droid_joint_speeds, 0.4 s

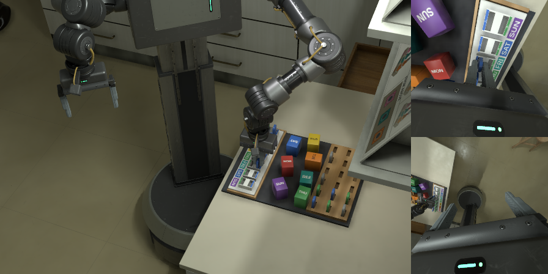R joints 141 27 -135 87 -78 45 136, 542 -327 521, 0 0 -100, 0 -100 0, 110. L joints 76 19 -112 100 -66 -17 134, 440 141 60, 0 0 -100, -59 -81 0, 12. Torso joints 877. Base. Camera 1781 -226 1606, -69 10 -71, 22 97 -7

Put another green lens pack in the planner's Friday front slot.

[0.00, 0.00, 0.00, 0.00, 0.00, 0.00, 0.00, 0.00, 0.07, 0.00, -0.04, 0.06, 0.01, 0.04, 0.06, 0.80, 0.001, 0.000, 0.000, 0.000]
